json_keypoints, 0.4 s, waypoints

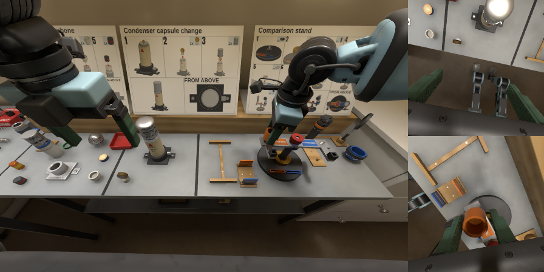R 500 -197 155, 1 1 -100, 96 -28 0, 47. L 383 199 262, 0 0 -100, 0 -100 0, 110. Base. Head 1 49. Camera 218 1 465, 66 1 -75, 2 -100 0
{"right": {"points": [498.9, -198.1, 275.3, 467.3, -187.9, 155.2, 531.8, -206.4, 155.4]}, "left": {"points": [383.2, 199.9, 381.5, 383.0, 134.4, 261.8, 383.1, 264.4, 261.3]}, "base": [0.0, 0.0, 0.000], "head": [0.018, 0.851]}

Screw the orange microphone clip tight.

{"right": {"points": [498.2, -197.6, 274.5, 468.4, -209.8, 154.2, 530.4, -184.0, 154.9]}, "head": [0.021, 0.850]}
